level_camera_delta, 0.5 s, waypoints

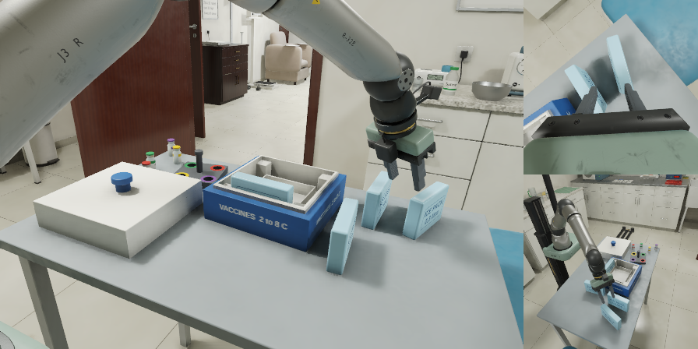R 290 272 620, 39 89 24, 53 -1 -85, 50. Camera 1190, 1 40 91, 100 -3 0

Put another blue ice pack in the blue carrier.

R549507500501478499503
